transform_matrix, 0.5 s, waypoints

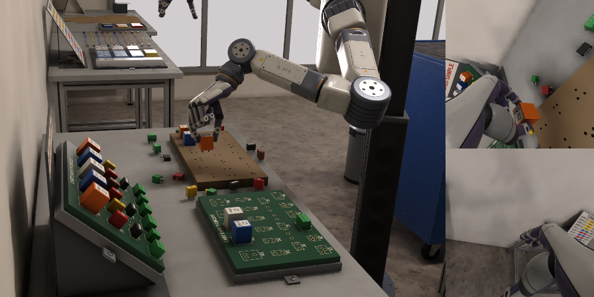R 614 -64 327, 0 0 -100, 100 0 0, 96, tips 15 -12 123, 21 106 124, 4 106 125, -13 107 122, -28 104 102. L 390 548 109, -15 31 -94, -91 -42 0, 15, tips 15 -25 124, 15 -67 125, 6 -44 65, -10 -41 58, -21 -40 53. Base. Camera 149 1815 554, 14 -93 -35, -99 -17 4
right matrix: 0.001 1.000 -0.001 0.614 1.000 -0.001 0.001 -0.064 0.001 -0.001 -1.000 0.327; gripper: 0.096; thumb: 0.015 -0.012 0.123; index: 0.021 0.106 0.124; middle: 0.004 0.106 0.125; ring: -0.013 0.107 0.122; little: -0.028 0.104 0.102
left matrix: 0.392 -0.908 -0.148 0.390 -0.852 -0.419 0.314 0.548 -0.347 0.003 -0.938 0.109; gripper: 0.015; thumb: 0.015 -0.025 0.124; index: 0.015 -0.067 0.125; middle: 0.006 -0.044 0.065; ring: -0.010 -0.041 0.058; little: -0.021 -0.040 0.053
base: 0.000 0.000 0.000

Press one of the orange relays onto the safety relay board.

right matrix: 0.001 1.000 -0.001 0.614 1.000 -0.001 0.000 -0.063 0.000 -0.001 -1.000 0.327
left matrix: 0.393 -0.907 -0.151 0.339 -0.851 -0.421 0.313 0.669 -0.348 0.005 -0.938 0.129; gripper: 0.000; thumb: 0.016 -0.041 0.120; index: 0.017 -0.052 0.121; middle: 0.007 -0.045 0.063; little: -0.022 -0.042 0.051
